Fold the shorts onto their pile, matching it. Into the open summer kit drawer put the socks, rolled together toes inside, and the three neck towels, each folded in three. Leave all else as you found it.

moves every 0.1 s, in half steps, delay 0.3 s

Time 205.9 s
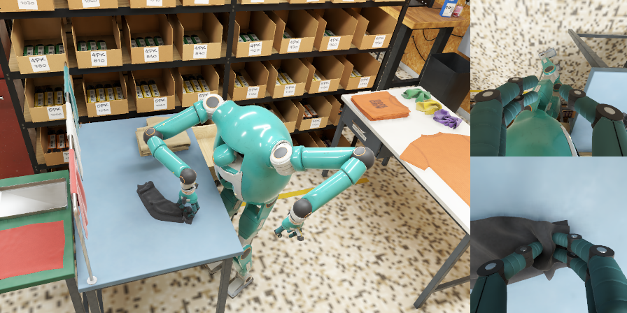C541 R480865566502600499592498462029t500475645i512520646m488522647e433802625 L585830515492597524405500470027t500523646i512479647m488479647e645739537

Rt500503500i500498500m500498500
R504502498t500507499i500494499m500494499
R504502498t500511498i500491499m500491499
R506504500t500508499
R506504500
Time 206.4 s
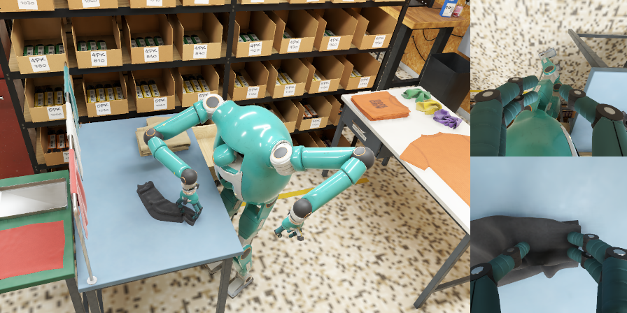C541 R481865565502600499592498462049t500466645i512532646m488532646e433802624 L585830515492597524405500470027t500523646i512479647m488479647e645739537

R506502498i500497500
R504502498t500500501
R504502498t500499501i500499501m500500501
R504502498i500500501
R504502498
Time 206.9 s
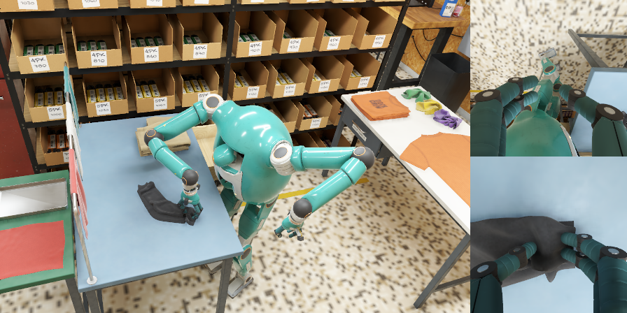C541 R483866565502600499592498462031t500476644i512523645m488524646e434803623 L585830515492597524405500470027t500523646i512479647m488479647e645739537

hold
hold
hold
R498474502500502500500
R494448504500504500500
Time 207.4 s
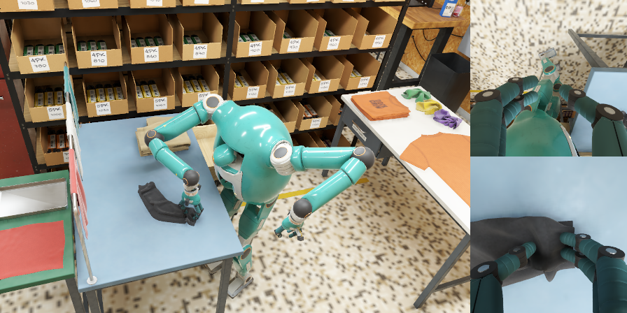C541 R483866564502600499592498462032t500475645i512523646m488524646e435803622 L585830515492597524405500470027t500523646i512479647m488479647e645739537

R487446513498510498500t500499500
R477458525498514496500t500492500i500509500m500508500
R466472538498518494500
R459480547496520492500
R457484551494520492500
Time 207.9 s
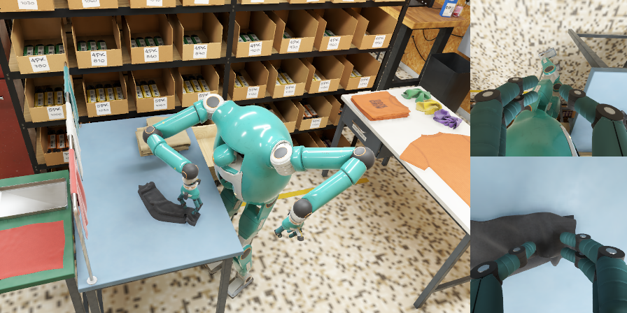C541 R481856567503600498589496456034t500473645i512524646m488525647e431798626 L585830515492597524405500470027t500523646i512479647m488479647e645739537

R455486551494522492500
R457486549494522492500m500501500
R457484549496522492500
R457484549496520492500
R457486551494522492500
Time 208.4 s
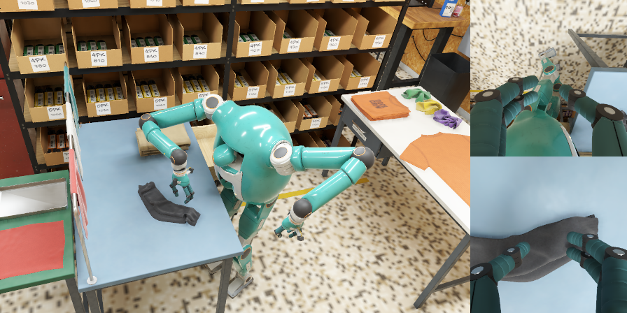C541 R469851580509599491578487439048t500467645i512532646m488532647e424795649 L585830515492597524405500470027t500523646i512479647m488479647e645739537

R457486551494522492500
R457486551496522492500
R455486549496520492500
R457486549494520492500
R461492552492518492500
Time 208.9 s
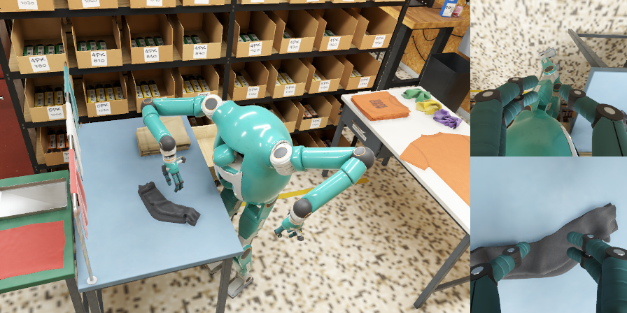C541 R457847594513598483563479426048t500467645i512532646m488532647e423789674 L585830515492597524405500470027t500523646i512479647m488479647e645739537

R465498556492516494500
R466500560490514495500
R466502560490514495500
R465502558490514495500
R467504558490512495500
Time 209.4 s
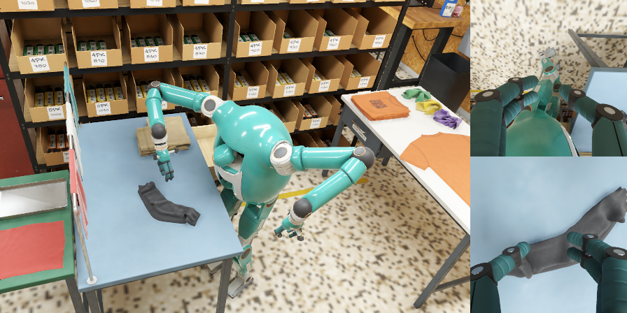C541 R448845607515595474551470419048t500467645i512532646m488532647e428780693 L585830515492597524405500470027t500523646i512479647m488479647e645739537

R467504558490512495500
R468502560490514495500
R468502560490514495500
R466502560490514495500
R465502558490514495500
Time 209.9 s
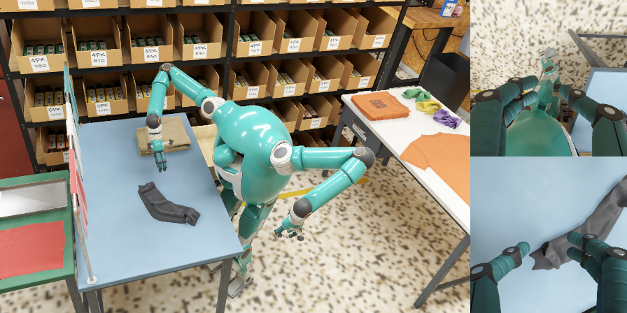C541 R439845622516591463539460417048t500467645i512532646m488532647e440762710 L585830515492597524405500470027t500523646i512479647m488479647e645739537

R467502554490512495500
R480502535494508496500
hold
hold
hold
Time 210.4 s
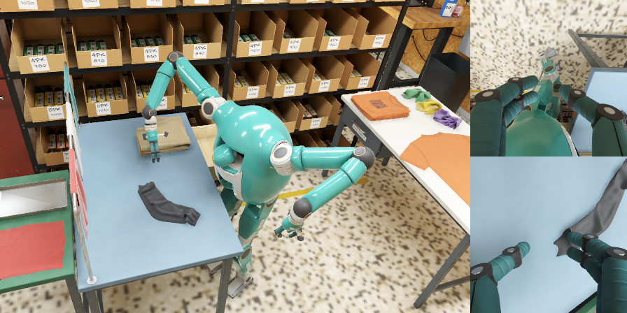C541 R430846638515587452526450417048t500467645i512532646m488532647e451746714 L585830515492597524405500470027t500523646i512479647m488479647e645739537

hold
R499504480508492504500t500495500i500505500m500505500
R496510460514486507500t500493500i500508500m500508500
R491512450519486509500m500507500
R489510451519488509500
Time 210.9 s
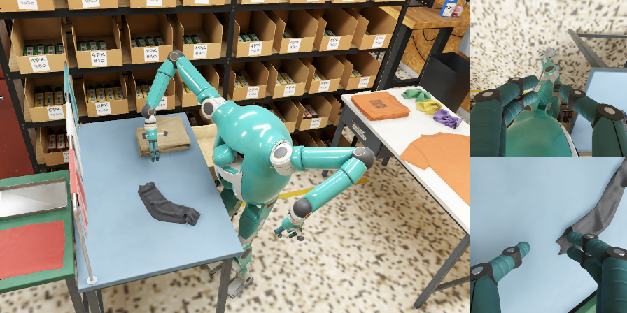C541 R430846637515588455528452417049t500466645i512532646m488532647e450747713 L585830515492597524405500470027t500523646i512479647m488479647e645739537

R487508453519488509500
R489510453519486509500e456572465 Le500500500
R491510450517486509500
R491510450517486509500
R491512452519486509500
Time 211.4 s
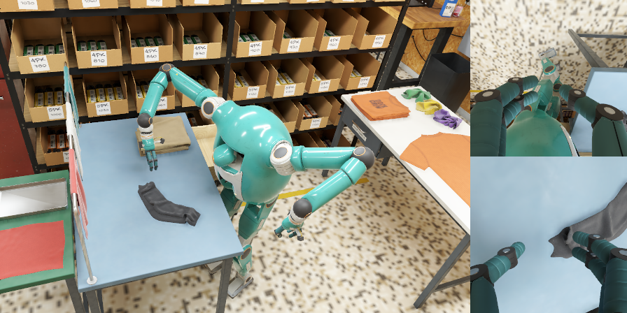C541 R427849624513595472542469415062t500460645i512539646m488539647e438767708 L585830515492597524405500470027t500523646i512479647m488479647e645739537

R491512452519488511500
R493518456517488511500
R498528462515488509500
R500536468513490509500
R500536472511490509500
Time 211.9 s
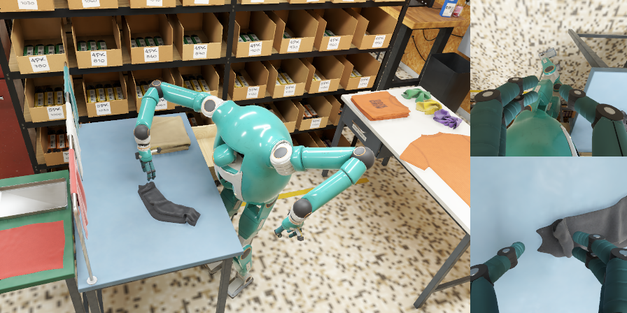C541 R425852613508599487553485416063t500460645i512539646m488539647e429780695 L585830515492597524405500470027t500523646i512479647m488479647e645739537

R499522482506494506500
hold
hold
hold
hold
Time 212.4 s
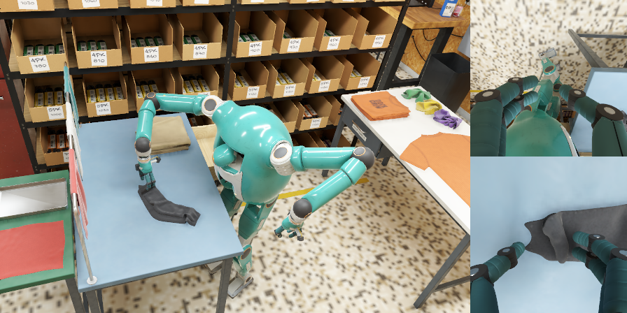C541 R424859606502600497560497420063t500460645i512539646m488539647e425789681 L585830515492597524405500470027t500523646i512479647m488479647e645739537

R502508500498500498500
R502514500496500496500
R500518498496500496500
R500518498496500496500
R502518498496500496500
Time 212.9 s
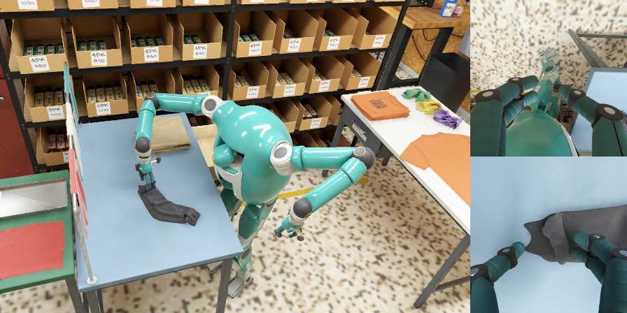C541 R425861606503600496560495420063t500460645i512539646m488539647e425790682 L585830515492597524405500470027t500523646i512479647m488479647e645739537

R502514498494502496500
R502510500
hold
R500500500
hold
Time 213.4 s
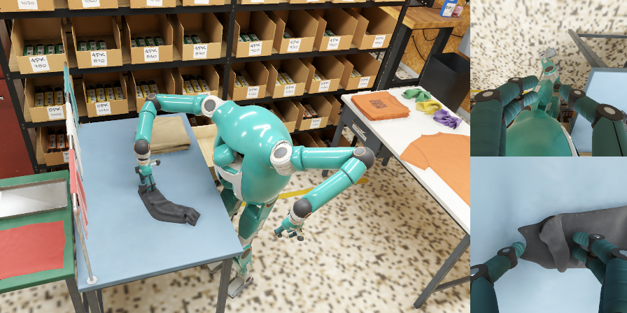C541 R425865605506599492559490420063t500460645i512539646m488539647e426792683 L585830515492597524405500470027t500523646i512479647m488479647e645739537

hold
R500502500
R500504500
R500506500
R500504500
R500504500
R500506500t500500501
hold
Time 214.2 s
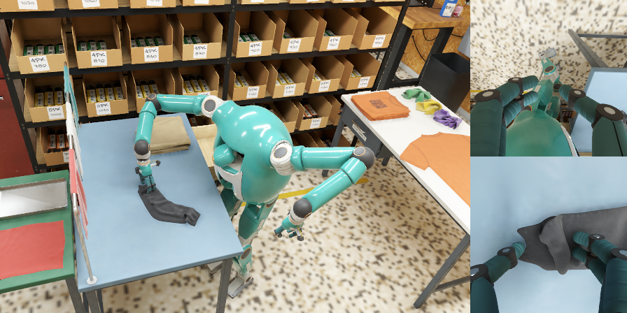C541 R425866605506599492559490420063t500460645i512539646m488539647e426792683 L585830515492597524405500470027t500523646i512479647m488479647e645739537

Rt500499501
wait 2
R500504500498498498500t500505500i500495500m500495500
R500504500498498496500
R500504500496500496500m500495500
R502504500496500496500t500505500i500495500m500495500
R502504500496500496500t500505500i500495500m500495500
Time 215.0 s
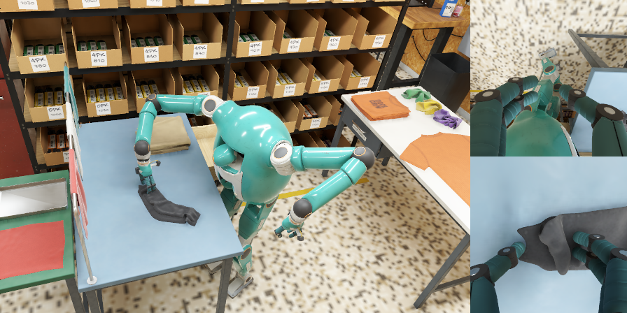C541 R425866605506600492559490420060t500461645i512538646m488538647e426792683 L585830515492597524405500470027t500523646i512479647m488479647e645739537

R502504500496500496500m500495500
R502504500496500496500t500505500i500496500m500495500
R500504500496500496500t500505500i500496500m500495500
R500504500496500496500i500496500m500495500
R502504498496500496500t500504500i500496500m500495500
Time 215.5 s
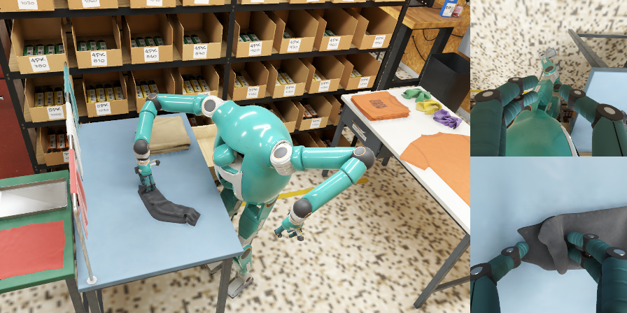C541 R425865605508599490559487420049t500465645i512531646m488531647e427792685 L585830515492597524405500470027t500523646i512479647m488479647e645739537

R502504498496500496500t500504500i500496500m500495500
R500506500496500496500t500504500i500496500m500495500
R500504500496500496500t500504500i500496500m500495500
R502504500496500496500t500504501i500496501m500495500
R502504500496500496500t500504501i500496501m500495500
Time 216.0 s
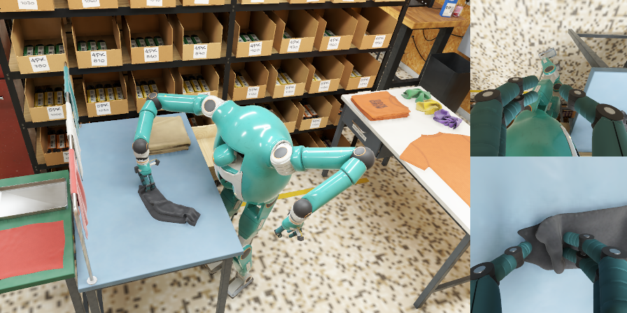C541 R425865605510599487559484421038t500470645i512526646m488524647e427792686 L585830515492597524405500470027t500523646i512479647m488479647e645739537

R502504500496500496500t500504501i500496500m500495500
R500506500496500496500t500505500i500494500m500495500
R500504500496500496500t500505500i500494500m500495500
Rt500505500i500495500m500494500
R500504500496500498500t500504501i500494500m500494500
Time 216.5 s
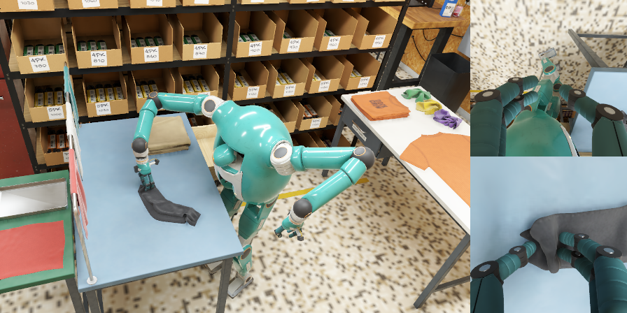C541 R425865605512598484559480421026t500476645i512520647m488518647e428792687 L585830515492597524405500470027t500523646i512479647m488479647e645739537

R500502500496500496500t500504501i500494500m500494500
R500502500496500496500t500504501i500494500m500494500
Rt500505500i500494500m500494500
R500504500498500498500t500506499i500494499m500493499
R500504500496500496500t500506499i500494499m500493499
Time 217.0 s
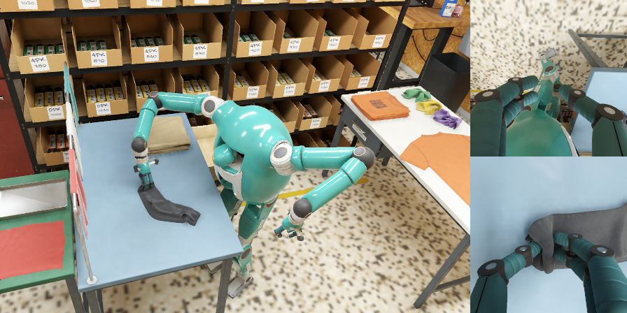C541 R425865605514597481558476422012t500483646i512512647m488511647e428792689 L585830515492597524405500470027t500523646i512479647m488479647e645739537

Rt500506500i500494499m500493499
R500502500498500498500t500503500i500494500
R500504500498500498500t500500499i500494499m500497498
R500506500498500498500t500503499i500497499m500495498
Rt500513495i500490495m500488495
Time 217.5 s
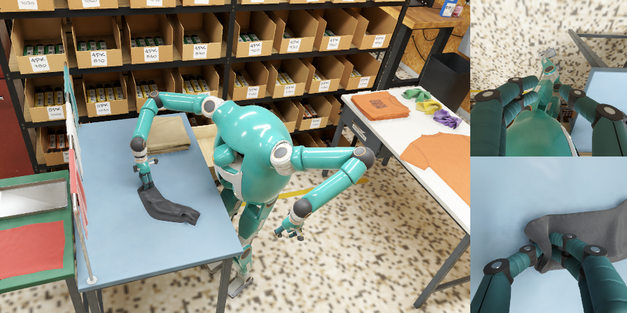C541 R425865605516596479558473423002t500488646i512507647m488506648e428792690 L585830515492597524405500470027t500523646i512479647m488479647e645739537

Rt500523489i500484491m500481491
Rt500529484i500478488m500476487
hold
hold
hold
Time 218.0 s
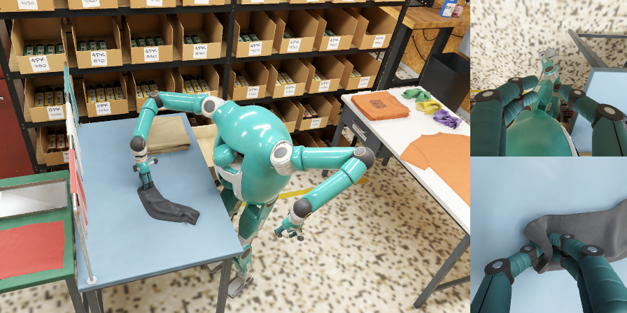C541 R425865605517596478558472423001t500488646i512506647m488506648e429792690 L585830515492597524405500470027t500523646i512479647m488479647e645739537

R502494500504500504500m500476487
R502488500508500506500
R502484498512500507500
R502484498513500509500
R502484498515500511500
R502486498519500513500
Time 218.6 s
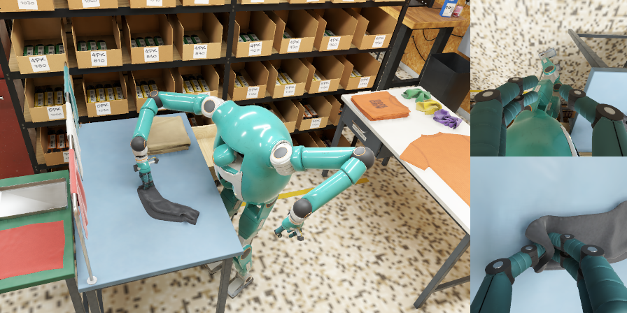C541 R425864605514597481558477422000t500489646i512505647m488505648e428791689 L585830515492597524405500470027t500523646i512479647m488479647e645739537

R502488496521500515500
R502490496521500517500
R502488496521500517500
R502488496521500517500
R502488496521500515500
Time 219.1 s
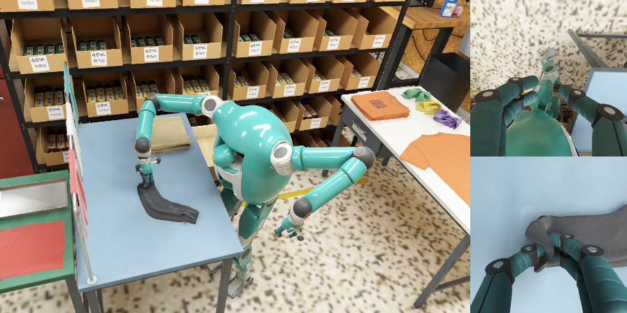C541 R425860605501600499560499420000t500489646i512505647m488505648e425791680 L585830515492597524405500470027t500523646i512479647m488479647e645739537

R502490498519500513500
R502494498513500509500
hold
hold
hold
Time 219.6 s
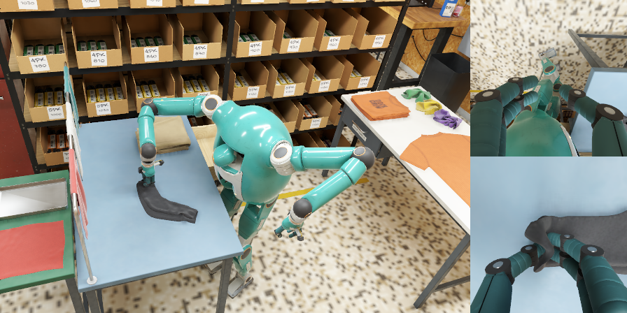C541 R426857604488598516559520421000t500489646i512505647m488504647e423791669 L585830515492597524405500470027t500523646i512479647m488479647e645739537

hold
R504502496508500506500
R508502492515500511500
R507502488517500513500
R507502490517500513500e497496448
R509502489519500513500e497484444
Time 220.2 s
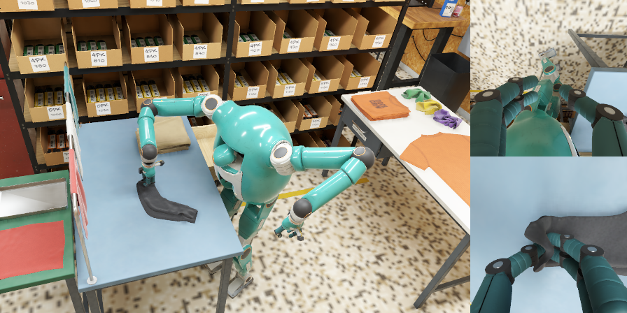C541 R426857604486597520558525422000t500489646i512505647m488504647e423792664 L585830515492597524405500470027t500523646i512479647m488479647e645739537

R509502489519500513500e499480442
R507502488517500513500e503480442
R507504490517500513500e505482442
R509504487519500513500e506484440
R509506487519500513500i500480489e510488435
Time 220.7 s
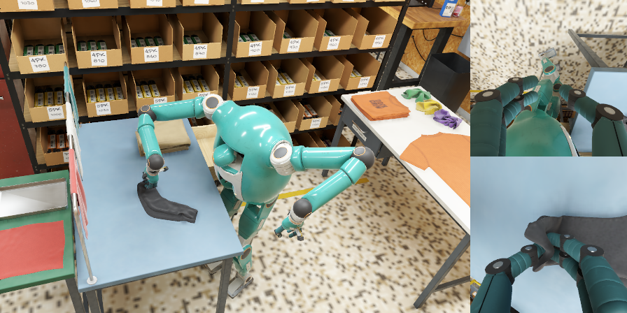C541 R428858601474590535554544428000t500489646i512505647m488504647e422789649 L585830515492597524405500470027t500523646i512479647m488479647e645739537

R509504487519500513500e514486435
R509504485519500513500e518486435
R511506485519500515500e522488435
R511508487517500515500e524492436
R509508487515500511500e525496444
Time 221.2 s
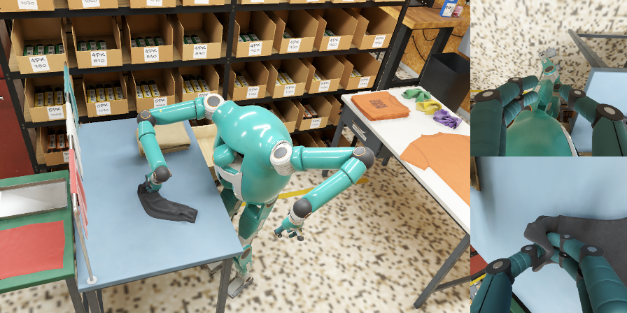C541 R430858599465580548548560436000t500489646i512504646m488504647e425786636 L585830515492597524405500470027t500523646i512479647m488479647e645739537

R509508487515500509500e525502452
R509508487515500509500e525506456
R507508490513498509500e524506461
R506504494e515504477
R502500496502500502500e506500492
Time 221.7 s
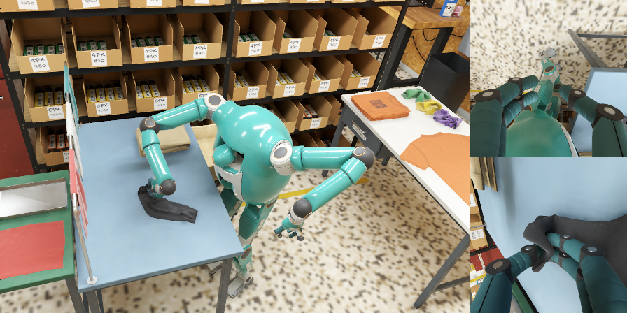C541 R433860595456566561539575447000t500489646i512504646m488503647e433785617 L585830515492597524405500470027t500523646i512479647m488479647e645739537

R500500500
hold
hold
hold
R500498498t500520489i500488493m500487492e504488494
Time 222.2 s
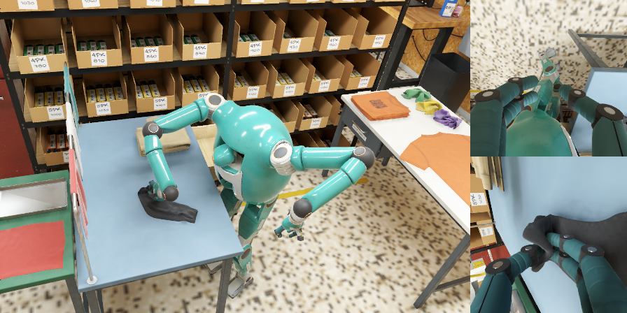C541 R434861594453561564537579451000t500489646i512504646m488503647e434785614 L585830515492597524405500470027t500523646i512479647m488479647e645739537

R502496498t500505496i500502498m500502497e503482490
Rt500495499i500512500m500512499e503482490
R502500500500500500500t500493500i500513501m500513500
R500496498t500491501i500513501m500513501e506482492
R502496500498500500500t500495501i500506501m500507501e505480490
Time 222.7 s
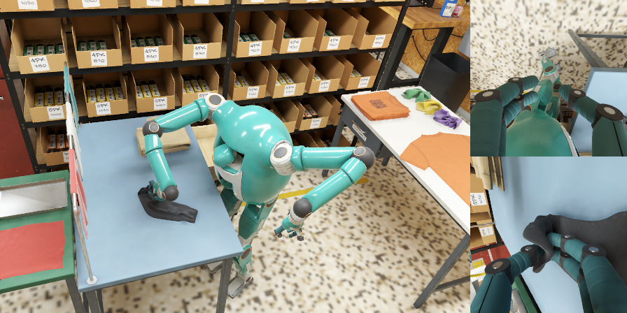C541 R434861594453561564537579451002t500489644i512508645m488507646e435783613 L585830515492597524405500470027t500523646i512479647m488479647e645739537

Rt500499500i500501500m500502500e506484492
R500500500500500500500m500499500
Rt500501500
hold
hold
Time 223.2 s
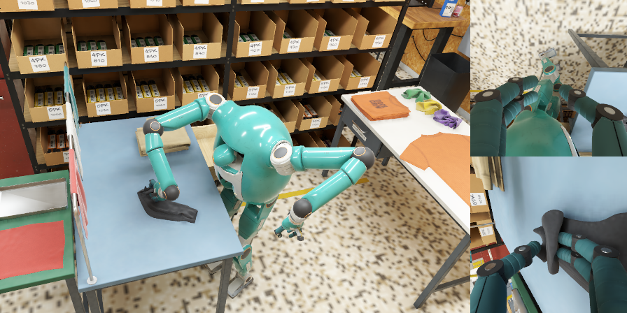C541 R434860593453562563537579450019t500482645i512518647m488518646e436779611 L585830515492597524405500470027t500523646i512479647m488479647e645739537

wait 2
R509500489498500498500e507490488
R519502477494500496500e515482477
R522500471494500494500e515486479
R520500473494500494500e511494487
R517500477492500492500
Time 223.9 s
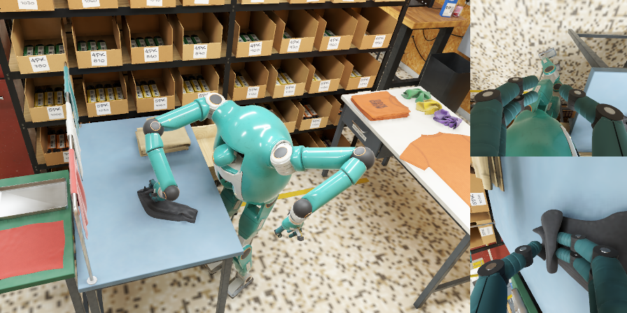C541 R435860592453563563537578450018t500482645i512517647m488517646e437778610 L585830515492597524405500470027t500523646i512479647m488479647e645739537

R515500479490500493500
R515498481488500493500
R515494481487500491500
R509484487485500489500
R504470494485500487500
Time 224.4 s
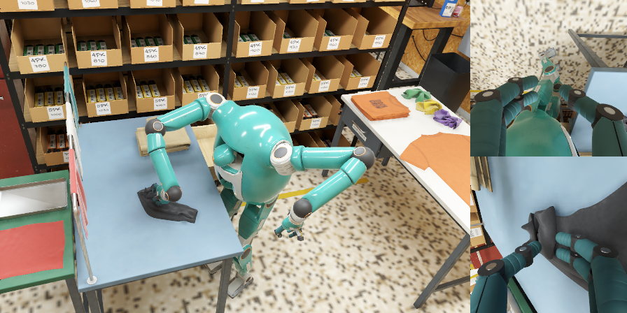C541 R440860585457570557542571443018t500482645i512517647m488517646e439776607 L585830515492597524405500470027t500523646i512479647m488479647e645739537

R502464498483500487500
R502462498483500487500
R504464498483502487500
R502464498483502487500
R493476510481500485500
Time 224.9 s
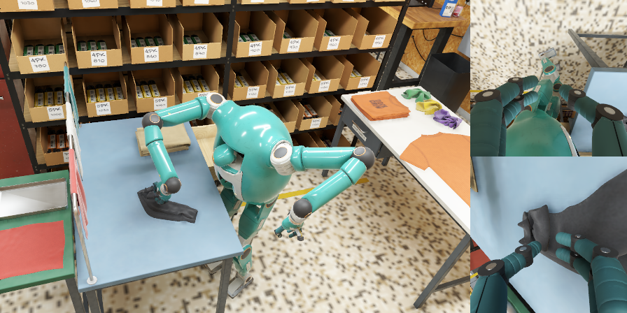C541 R442855582465581547548559435018t500482645i512517647m488517646e435770613 L585830515492597524405500470027t500523646i512479647m488479647e645739537

R481488525479500483500
R476496531477500483500
R476496531477500483500
R478498531479500483500
R478496531479500483500
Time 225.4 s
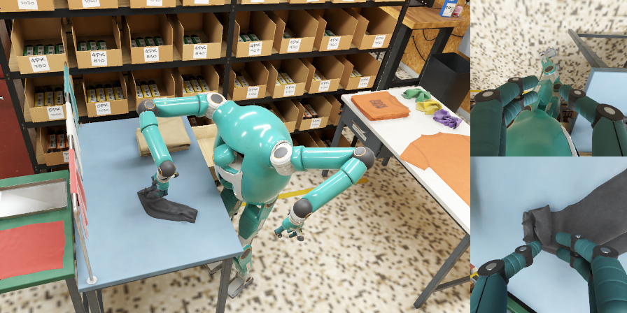C541 R441847585478593530555537425018t500482645i512517647m488517646e426763633 L585830515492597524405500470027t500523646i512479647m488479647e645739537

R478496531477500483500
R476496531477500483500
R478498529479500483500
R478498529479500481500
R478498529477500481500
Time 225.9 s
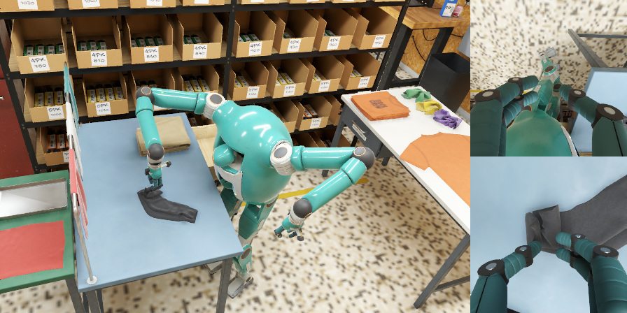C541 R435847592491599511559515421018t500482645i512517647m488517646e422762653 L585830515492597524405500470027t500523646i512479647m488479647e645739537

R478498531477502483500
R478498531479502483500
R476496531479500483500
R476498530477500483500
R478498527477500483500
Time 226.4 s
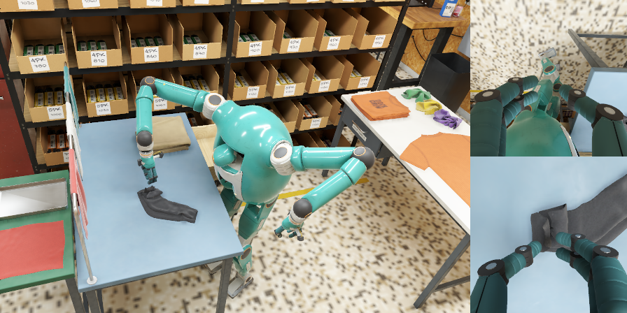C541 R429846600507599490559488420018t500482645i512517647m488517646e424762676 L585830515492597524405500470027t500523646i512479647m488479647e645739537

R487498519
hold
R500500498500500500500
hold
hold
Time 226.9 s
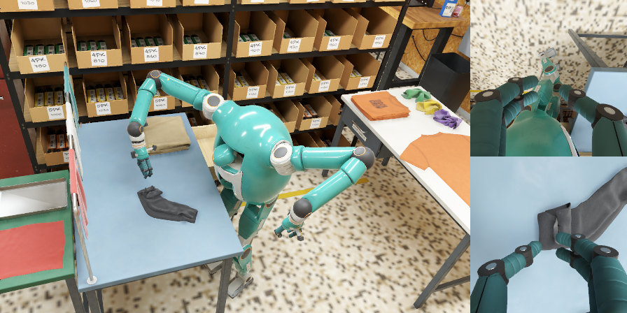C541 R424845607520594473556466424018t500482645i512517647m488517646e428762690 L585830515492597524405500470027t500523646i512479647m488479647e645739537

hold
R502510498502502502500t500493500i500507500m500507500
R504520494504502504500
R504526494504502504500i500506500
R504526494504504504500
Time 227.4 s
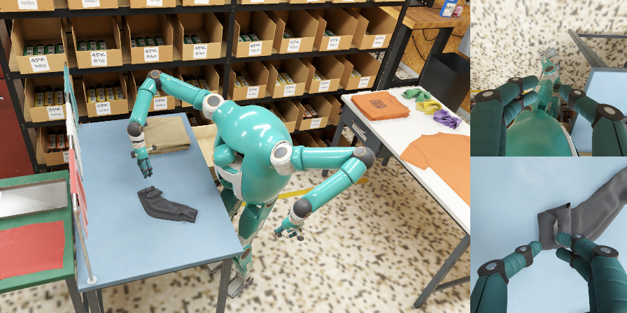C541 R424845607520594473556467424018t500482645i512517647m488517646e428762690 L585830515492597524405500470027t500523646i512479647m488479647e645739537

R504526496504504504500
R504524496506504504500
R504524494506504504500
R504524494504502504500
R504526496502502502500
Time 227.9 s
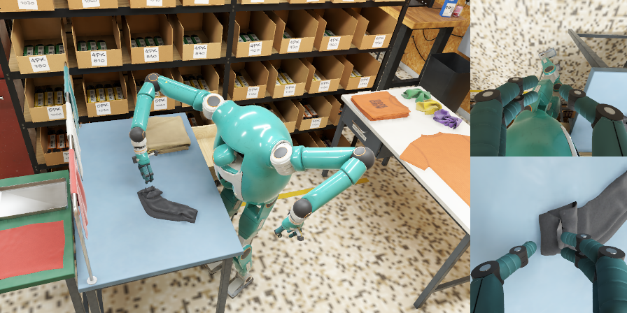C541 R425853605516596477555472421032t500475645i512524647m488524646e426766686 L585830515492597524405500470027t500523646i512479647m488479647e645739537

R502526496502502502500
R502526496
R504524498e495506488
R502514500
hold
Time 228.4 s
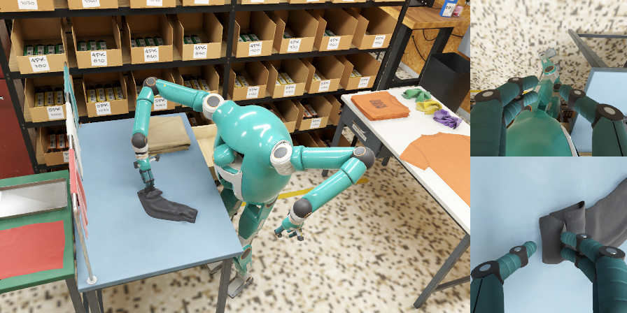C541 R426859604513597479554476419032t500475645i512524647m488524646e425768682 L585830515492597524405500470027t500523646i512479647m488479647e645739537

hold
hold
R502504498498500498500
R504508496498500496500
R504510494498500496500
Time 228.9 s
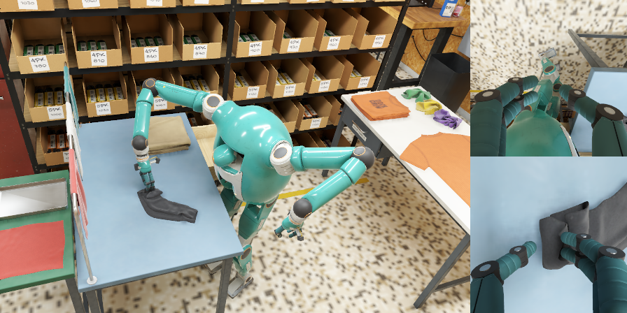C541 R426861603513597479554476419032t500475645i512524647m488524646e424769681 L585830515492597524405500470027t500523646i512479647m488479647e645739537

R502508494496500498500
R504508494496500498500
R504508496496500496500
R502506496
hold
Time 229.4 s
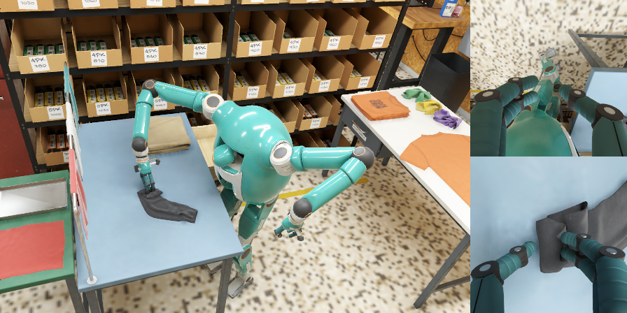C541 R427864602516596477553472420032t500475645i512524647m488524646e424771681 L585830515492597524405500470027t500523646i512479647m488479647e645739537

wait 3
R500502500
R500504500
hold
R500504502
hold
